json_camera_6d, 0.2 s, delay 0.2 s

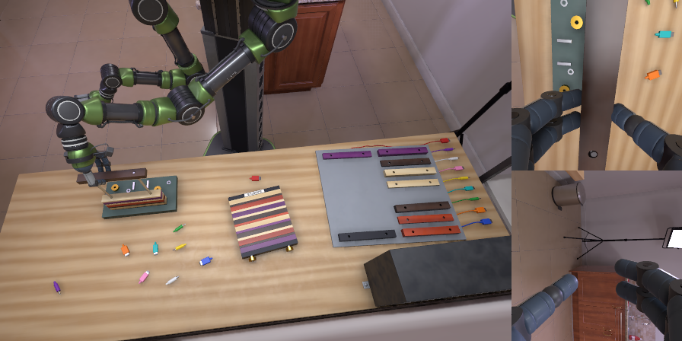R -766 -256 1224, -90 44 6, -24 -37 -90, 34, tips 0 -26 146, 12 25 146, -12 25 146. L -480 16 893, 2 49 87, 10 86 -49, 22, tips 0 20 145, 12 -20 146, -12 -19 146. Base. Camera 1923, 0 -47 -88
{"right": {"position": [-0.766, -0.256, 1.224], "rotation": [0.370, 0.819, -0.438, -0.244, -0.369, -0.897], "gripper": 0.034, "thumb": [0.000, -0.026, 0.146], "index": [0.012, 0.025, 0.146], "middle": [-0.012, 0.025, 0.146]}, "left": {"position": [-0.480, 0.016, 0.893], "rotation": [0.995, -0.097, 0.032, 0.100, 0.865, -0.492], "gripper": 0.022, "thumb": [0.000, 0.020, 0.145], "index": [0.012, -0.020, 0.146], "middle": [-0.012, -0.019, 0.146]}, "base": [0.000, 0.000, 0.000]}

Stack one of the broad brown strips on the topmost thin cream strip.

{"right": {"position": [-0.766, -0.256, 1.224], "rotation": [0.370, 0.820, -0.437, -0.242, -0.369, -0.897], "gripper": 0.034, "thumb": [0.000, -0.026, 0.145], "index": [0.012, 0.024, 0.146], "middle": [-0.012, 0.024, 0.146]}, "left": {"position": [-0.480, 0.020, 0.900], "rotation": [0.995, -0.097, 0.032, 0.100, 0.864, -0.493], "gripper": 0.007, "thumb": [0.000, 0.002, 0.138], "index": [0.012, -0.002, 0.139], "middle": [-0.012, -0.002, 0.139]}, "base": [0.000, 0.000, 0.000]}
